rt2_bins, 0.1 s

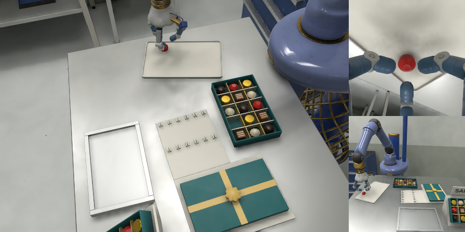R 557 -69 943, 0 0 -100, 99 15 0, 31, tips 0 -24 132, 20 12 132, -20 12 132. Camera 581 743 1657, -2 -58 -82, -99 12 -6

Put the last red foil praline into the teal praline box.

0 129 127 128 129 128 127 199 128 128 128 128 128 128 128 128 128
